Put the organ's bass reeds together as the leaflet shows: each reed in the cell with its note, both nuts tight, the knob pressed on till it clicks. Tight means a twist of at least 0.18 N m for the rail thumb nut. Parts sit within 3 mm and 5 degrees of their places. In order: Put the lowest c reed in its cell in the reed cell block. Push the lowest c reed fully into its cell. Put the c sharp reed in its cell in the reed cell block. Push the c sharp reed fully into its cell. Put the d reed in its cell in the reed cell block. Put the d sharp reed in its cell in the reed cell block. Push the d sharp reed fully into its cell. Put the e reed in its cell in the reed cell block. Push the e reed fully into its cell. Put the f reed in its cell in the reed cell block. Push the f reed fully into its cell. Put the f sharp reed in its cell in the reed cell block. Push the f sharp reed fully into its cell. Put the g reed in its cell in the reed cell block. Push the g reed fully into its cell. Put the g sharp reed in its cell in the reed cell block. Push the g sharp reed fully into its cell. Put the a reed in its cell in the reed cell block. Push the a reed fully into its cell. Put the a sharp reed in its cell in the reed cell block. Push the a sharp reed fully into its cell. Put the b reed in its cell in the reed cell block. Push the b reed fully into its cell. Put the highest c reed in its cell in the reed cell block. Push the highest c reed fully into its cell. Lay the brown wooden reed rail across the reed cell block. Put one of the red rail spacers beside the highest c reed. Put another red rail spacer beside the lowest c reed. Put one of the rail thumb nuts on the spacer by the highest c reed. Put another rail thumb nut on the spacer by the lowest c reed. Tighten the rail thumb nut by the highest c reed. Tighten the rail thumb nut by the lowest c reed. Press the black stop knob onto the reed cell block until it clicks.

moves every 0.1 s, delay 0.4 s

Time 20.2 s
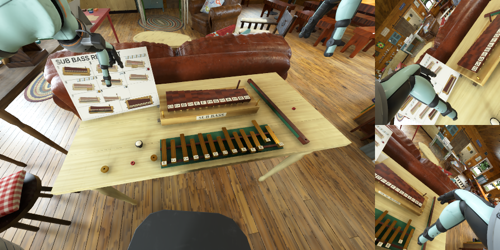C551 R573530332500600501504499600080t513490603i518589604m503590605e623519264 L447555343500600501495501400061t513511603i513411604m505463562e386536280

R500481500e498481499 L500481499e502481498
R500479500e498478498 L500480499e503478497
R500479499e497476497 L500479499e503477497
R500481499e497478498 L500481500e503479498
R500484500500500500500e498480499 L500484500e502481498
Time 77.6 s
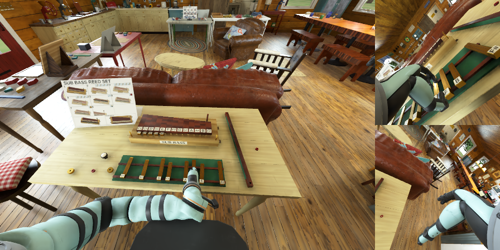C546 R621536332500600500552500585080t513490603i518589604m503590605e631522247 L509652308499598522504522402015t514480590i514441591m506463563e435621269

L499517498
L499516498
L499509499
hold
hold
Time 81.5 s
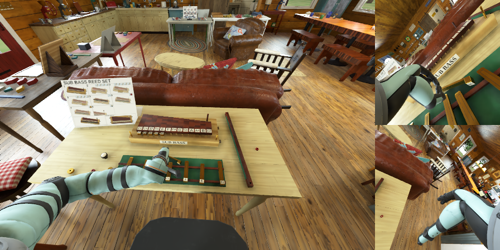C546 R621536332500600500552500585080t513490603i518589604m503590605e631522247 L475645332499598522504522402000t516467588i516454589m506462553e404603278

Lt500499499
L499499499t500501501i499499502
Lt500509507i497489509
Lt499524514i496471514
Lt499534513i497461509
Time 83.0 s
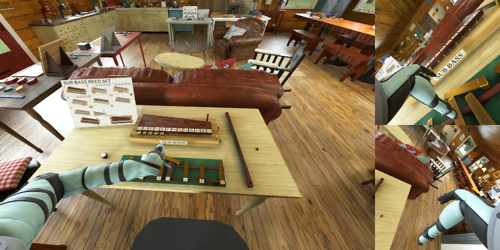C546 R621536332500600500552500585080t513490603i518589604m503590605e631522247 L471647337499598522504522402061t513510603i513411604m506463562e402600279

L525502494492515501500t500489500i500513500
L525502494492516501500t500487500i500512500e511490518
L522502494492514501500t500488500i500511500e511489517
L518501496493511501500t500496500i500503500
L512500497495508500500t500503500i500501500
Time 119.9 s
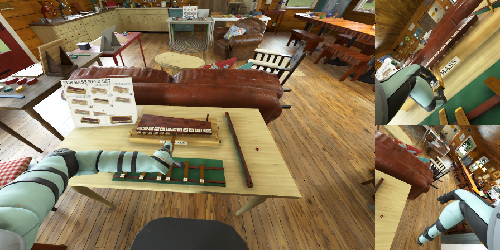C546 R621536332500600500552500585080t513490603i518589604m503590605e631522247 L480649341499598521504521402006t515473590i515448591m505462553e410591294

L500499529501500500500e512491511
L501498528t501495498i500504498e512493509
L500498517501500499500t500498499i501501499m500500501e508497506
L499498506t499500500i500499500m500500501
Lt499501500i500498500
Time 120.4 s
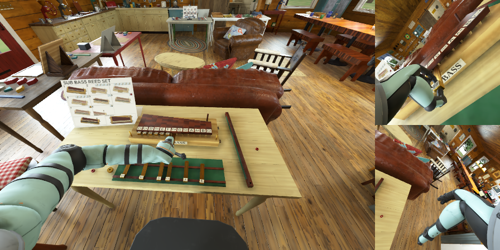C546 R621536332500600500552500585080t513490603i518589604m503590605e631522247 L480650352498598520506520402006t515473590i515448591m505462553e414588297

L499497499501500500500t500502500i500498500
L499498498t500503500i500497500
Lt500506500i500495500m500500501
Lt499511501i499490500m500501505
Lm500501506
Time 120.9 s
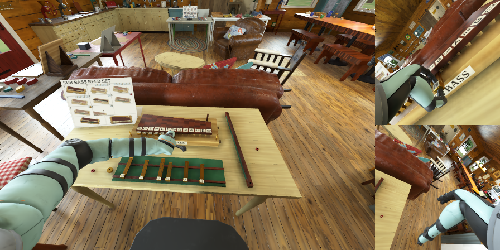C546 R621536332500600500552500585080t513490603i518589604m503590605e631522246 L480650360499598521506521402007t514474591i515447592m505462553e417586300

Lt499507500m500501506
Li499497499m500500504
Lm500500503
L499498499501500500500
L499496500504501500500
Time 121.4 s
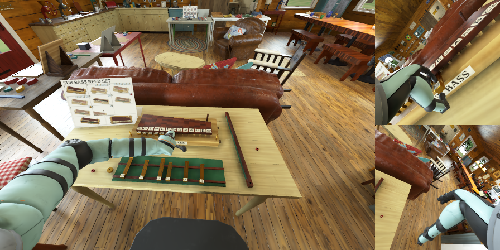C546 R621536332500600500552500585080t513490603i518589604m503590605e631522247 L481650360498598522506522403019t514482591i514439592m505463556e417587300

L500495500509503500500
L500494500512504500500
L500493501513505500500
L500493501513505499500
L500494502513504499500e498503497
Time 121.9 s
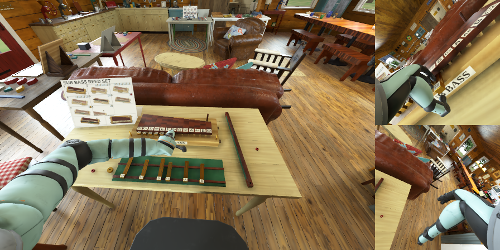C546 R621536332500600500552500585080t513490603i518589604m503590605e631522247 L480650360498597524505524403025t513487591i513434591m505464562e417587299

L500496510509503500500
L501497519504502500500
L501498523
L500498523
L500498516
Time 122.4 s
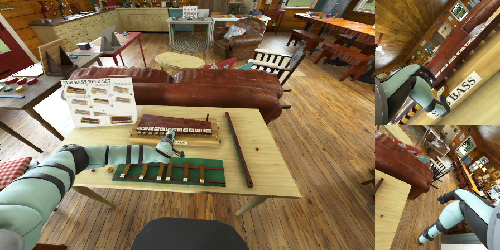C546 R621536332500600500552500585080t513490603i518589604m503590605e631522247 L481646362501589546498546411025t513487591i513434591m505464562e415589297

L500498509e507496505
Le504497503
hold
hold
Lt500498499
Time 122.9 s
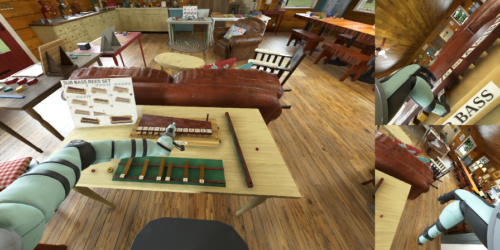C546 R621536332500600500552500585080t513490603i518589604m503590605e631522247 L482646373502587549496549413026t513487591i513434591m505464562e419588300

L498498499
L498496489
L497494476
L494494462499499500500e481504490
L492494453497499500500t500498500i500502500e479504488
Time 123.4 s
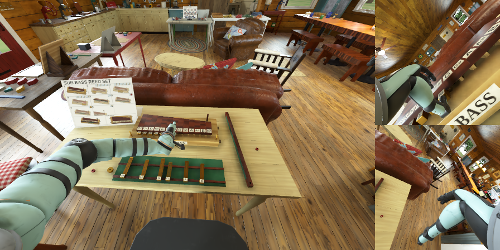C546 R621536332500600500552500585080t513490603i518589604m503590605e631522247 L482646375502587549496549413027t513488591i513434591m505464562e420587301

L490497451494498500500t500496500i500505500e479505485
L488501451492498500500e480506483
L487503452491498500500i500504500e481507483
L486504452491497500500i500503500e482508482
L486504452490497501500t500499500e484508481
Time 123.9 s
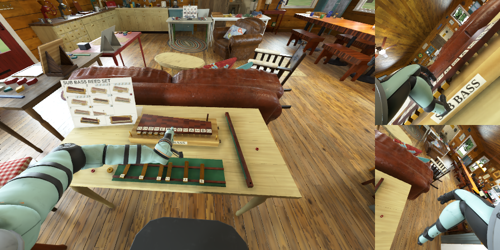C546 R621536332500600500552500585080t513490603i518589604m503590605e631522246 L480644359502588547497548412024t513486590i513434591m505464562e412588296

L486504452490498501500t500498500e485507481
L486506453492498500500t500499500i500501500e486508480
L487508456493498500500t501497499i501504499m500500498e488509479
L490509466495499501500t501500500i500500501m500500501e492508483
L493510478497499501500t500498500i500502500m500499500e496506489
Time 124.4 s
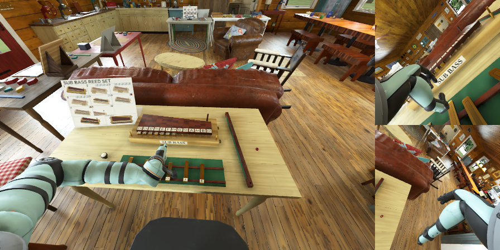C546 R621536332500600500552500585080t513490603i518589604m503590605e631522247 L473646333500595533501533405017t513482590i514441591m505464562e402592286

L496507488t500500501i499498501m500500501
L498503495i500499500
hold
hold
hold
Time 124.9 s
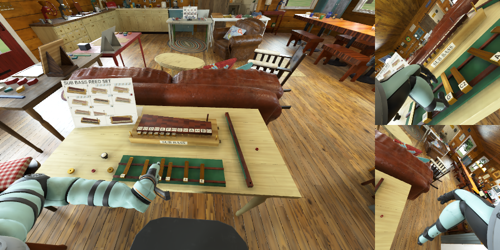C546 R621536332500600500552500585080t513490603i518589604m503590605e631522247 L468651313499598522503522403014t514480590i514442591m505464562e396597277

L500507498
L501515497500499499500
L500517497
L500515498500499500500
L500509499
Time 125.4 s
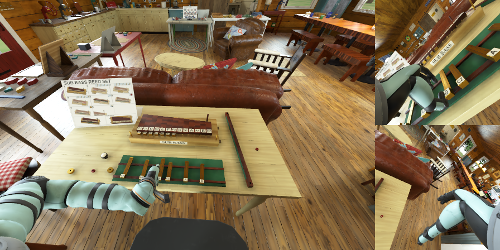C546 R621536332500600500552500585080t513490603i518589604m503590605e631522247 L468652311499598522503522402015t514480591i514441591m505464562e396597276

Le501500503
hold
Lt500497500i500502500
Lt501495500i501505500
hold
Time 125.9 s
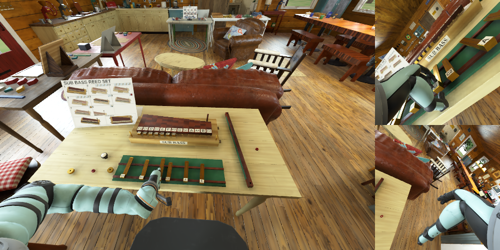C546 R621536332500600500552500585080t513490603i518589604m503590605e631522247 L468660311499598522505522402015t514480591i514441591m505464562e398601274

Li500505501
Lt500498500i499500500
hold
Lt500498500
Lt500497500i500499500
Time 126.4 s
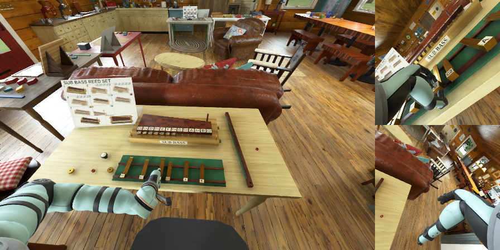C546 R621536332500600500552500585080t513490603i518589604m503590605e631522247 L468660311499598522505522402008t515476591i515445591m505464562e398600275

Lt500501499i500501499
Lt500499499i501504499m500500499
Lt500497498i501506498m500500497
Lt500496498i501506498
Lt501495498i501505498m500500497
Li501505498m500500497
hold
Lm500500497
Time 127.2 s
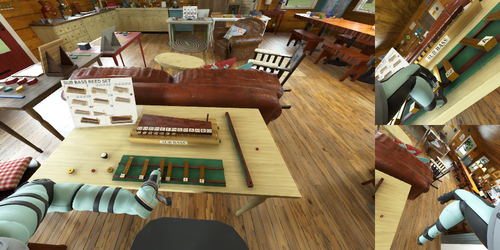C546 R621536332500600500552500585080t513490603i518589604m503590605e631522247 L468660311499598521505522402005t515474590i515447591m505464560e398600275

Lt501495497
L499497499
L499489499i501506498m500500498
L500478500
L504468506e500493507
L511464513t500494498m500499499e506494513
L520473523e516498519
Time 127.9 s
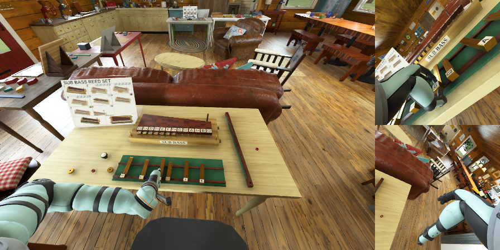C546 R621536332500600500552500585080t513490603i518589604m503590605e631522247 L468660311499598521505521402005t515473590i515448591m505464555e398600275

L527486532501501500500e525500524
L530494536e530500526
L530498536e530498524
L524501532e526497520
L517503527e520496515
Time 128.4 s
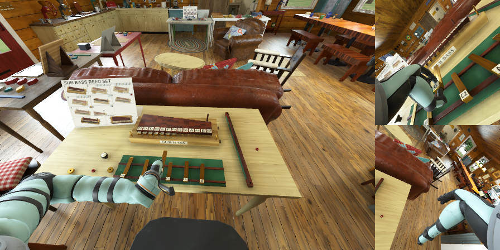C546 R621536332500600500552500585080t513490603i518589604m503590605e631522247 L472646315499598521505521402006t515474590i515448591m505463553e400598280

L509505520
L503506514
L500505508
L500502504
hold
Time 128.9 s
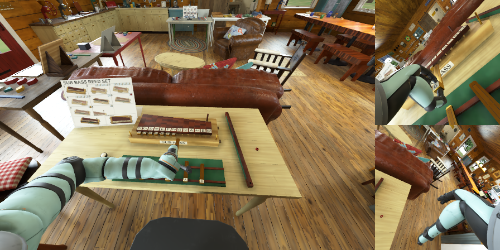C546 R621536332500600500552500585080t513490603i518589604m503590605e631522247 L487646335499598521504521402006t514474590i515448591m505463553e415597291

hold
hold
L499500505500499500500
L500502512499498500500
L500502514499498500500
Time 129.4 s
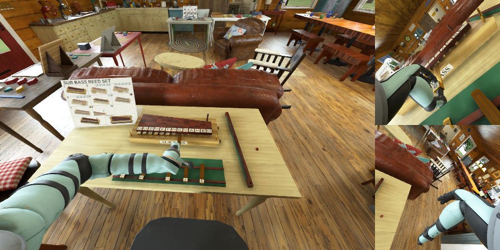C546 R621536332500600500552500585080t513490603i518589604m503590605e631522247 L488648340499598522504522403006t514474590i515448591m505463553e417596293

L500500514
L500498518e507491509
L500498524e508489511
L501499528501500500500e510491510
L501499527t501495498i500504498e511492509
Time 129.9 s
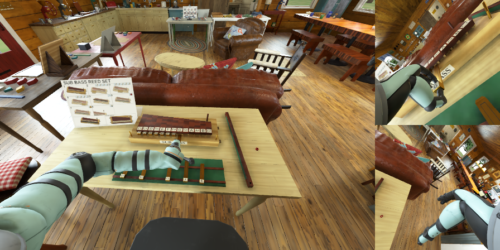C546 R621536332500600500552500585080t513490603i518589604m503590605e631522247 L489650345498598521506521402006t514474590i515448591m505463553e419596294

L500498517t500498499i500501499
L499497505t500501500i500499500
Lt500502500i500499500
Lt500502500i500498500
L499499499t500503500i500498500
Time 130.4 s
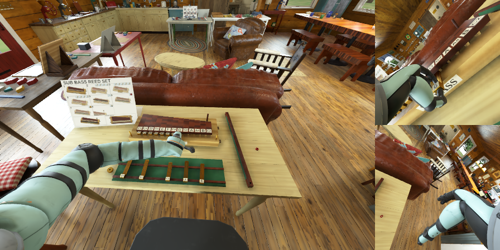C546 R621536332500600500552500585080t513490603i518589604m503590605e631522247 L489650359498598521507521402006t514474590i515448591m505463553e424592299

Lt499506501i499494500m500500501
Lt499510501i499489500m500501505
Lt499509501m500501506
Lt500506500i499493500m500501506
Lt500503499m500500504
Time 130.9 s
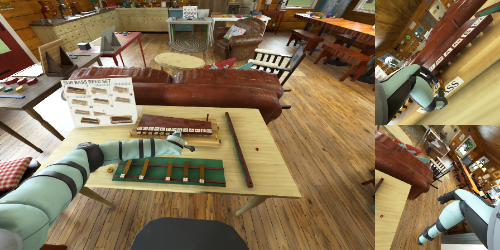C546 R621536332500600500552500585080t513490603i518589604m503590605e631522247 L489650360498598521506521403009t514476590i515446592m505463553e425591300

Lm500500503
L499498499501500500500
L499496499505502500500
L500495500509503499500
L500494500512504499500
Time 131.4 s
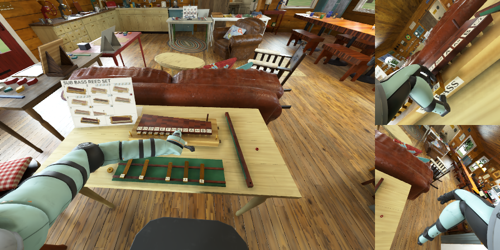C546 R621536332500600500552500585080t513490603i518589604m503590605e631522247 L489650360498598521506521403025t514486591i514435592m505464560e425591300

L499493500513505500500
L500494500513505500500
L500494502513504500500
L500495511509503500500e503497503
L500497520504502500500e508492508
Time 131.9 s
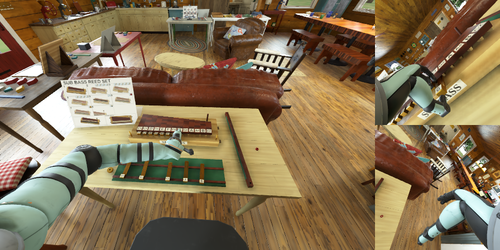C546 R621536332500600500552500585080t513490603i518589604m503590605e631522247 L490648361500594535502535406025t514487590i513434592m505464562e423592298

L500498523e510492508
L500498522t501500500e511494507
L500498516t500499500e509495506
L499498509t501500500
Lt499500500
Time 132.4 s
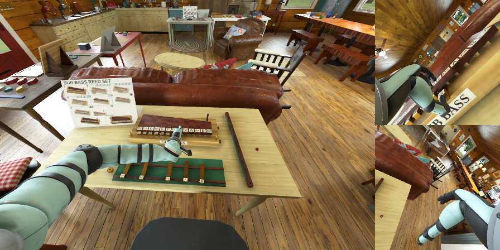C546 R621536332500600500552500585080t513490603i518589604m503590605e631522247 L490646368502587549496549413026t514487590i513434592m505464562e423592299

hold
Lt500499500
hold
L499498498
L497496487t500498500
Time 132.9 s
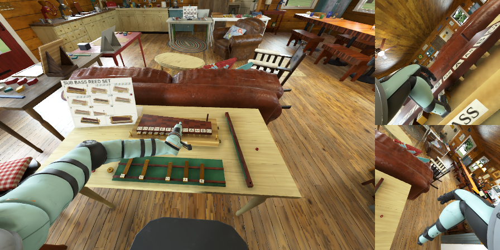C546 R621536332500600500552500585080t513490603i518589604m503590605e631522247 L490646374502587549496549413026t514488591i513434592m505464562e426590301

L494493474t499500500i500503500
L485493464499499500500i500505500e474503489
L474495459497499500500i500505500e466500486
L465497462496499500500e461496483
L458500468495499500500t500496499i500502499e460492482
L455502471494499500500t500498500i500502500e460488481
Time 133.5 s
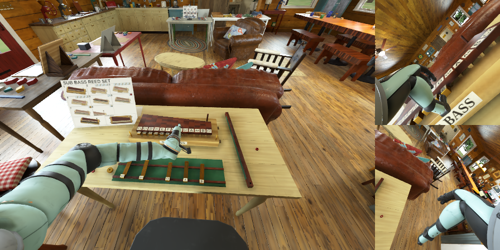C546 R621536332500600500552500585080t513490603i518589604m503590605e631522246 L488644366502587549496549413025t514487591i513435592m505464562e422591299

L455503471493499500500t501495500e461485479
L455502471493499500500t501496500e463482477
L455502471494499501500t501496500e465479476
L455502471494499501500t500500499i500501500e468477476
L455502470494499500500t500498500i501504499m500500499e470475475
